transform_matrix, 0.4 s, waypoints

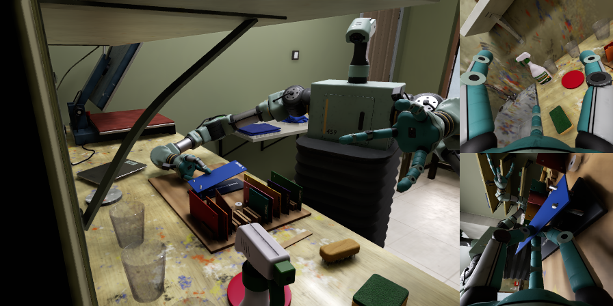R 451 -326 61, -1 100 -5, -26 -5 -97, 0, tips 0 -11 146, 5 3 146, -6 3 146. L 541 197 287, 91 -40 -8, -41 -90 -16, 142, tips 0 82 147, 71 -41 147, -71 -41 147. Base. Camera 1116 298 445, -74 -59 -32, -62 78 -1
right matrix: 0.966 -0.256 -0.014 0.451 0.000 -0.052 0.999 -0.326 -0.257 -0.965 -0.050 0.061; gripper: 0.000; thumb: 0.000 -0.011 0.146; index: 0.005 0.003 0.146; middle: -0.006 0.003 0.146
left matrix: 0.014 -0.408 0.913 0.541 -0.178 -0.899 -0.399 0.197 0.984 -0.157 -0.085 0.287; gripper: 0.142; thumb: 0.000 0.082 0.147; index: 0.071 -0.041 0.147; middle: -0.071 -0.041 0.147
base: 0.000 0.000 0.000

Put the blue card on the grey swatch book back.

right matrix: 0.969 -0.247 -0.018 0.451 -0.001 -0.078 0.997 -0.325 -0.248 -0.966 -0.076 0.058; thumb: 0.000 -0.002 0.141; index: -0.006 -0.004 0.138; middle: 0.006 -0.003 0.138
left matrix: 0.011 -0.408 0.913 0.541 -0.177 -0.899 -0.399 0.197 0.984 -0.157 -0.083 0.287
